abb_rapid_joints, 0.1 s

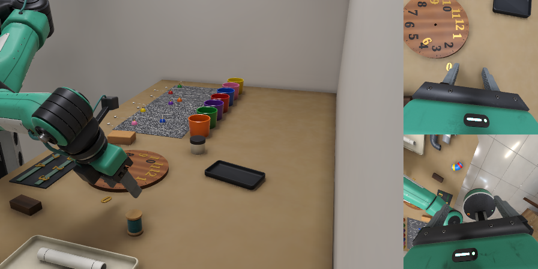R joints 110 9 -88 80 -72 98 -107, 576 49 309, 0 0 -100, 0 -100 0, 110. L joints 67 -13 53 56 96 103 89, 694 438 59, -32 40 -86, 79 61 0, 56. Torso joints 546. Camera 1361 410 444, -88 25 -39, 28 96 -1
T_ROB_R: MoveAbsJ [109.8,9.3,-87.9,80.5,-71.7,98.3,-107.1], vmax, fine, tool0;
T_ROB_R: g_MoveTo 110.0;
T_ROB_L: MoveAbsJ [66.8,-13.1,52.5,56.4,95.5,102.6,89.3], vmax, fine, tool0;
T_ROB_L: g_MoveTo 56.2;
Set_torso [545.6];

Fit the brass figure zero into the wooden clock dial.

T_ROB_R: MoveAbsJ [109.7,9.4,-87.9,80.6,-71.7,98.2,-107.1], vmax, fine, tool0;
T_ROB_L: MoveAbsJ [64.4,-14.5,50.3,60.4,97.0,103.8,88.0], vmax, fine, tool0;
Set_torso [546.5];
